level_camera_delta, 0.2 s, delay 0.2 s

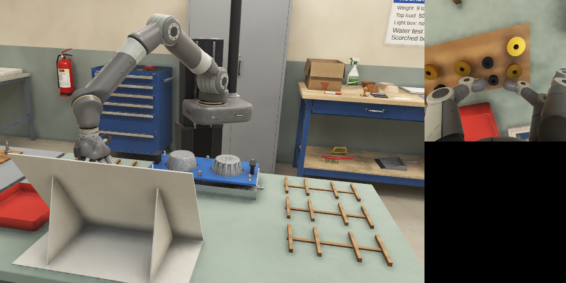R -382 527 1057, 2 100 -1, 91 -2 -42, 31, tips 0 -28 158, 30 123 159, 0 26 160, -30 125 157. Base. Camera 549, 1 32 95, 100 -4 0

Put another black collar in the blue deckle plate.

R500503500500500500493t500505500i500503498m500495500r500501500 B500500500
